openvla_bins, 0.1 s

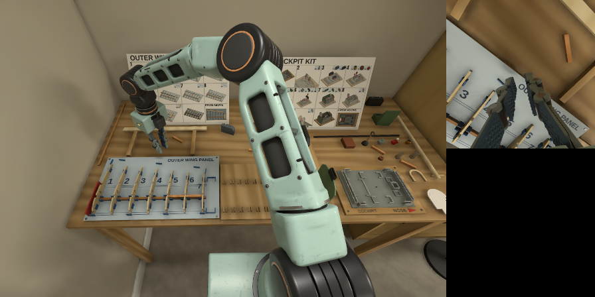R -235 -10 787, 0 62 78, 57 -64 51, 18. Base. Head -1 52. Camera 1536, 0 -62 -78

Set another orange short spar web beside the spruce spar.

128 128 128 128 128 128 33 136 125 128 128 128
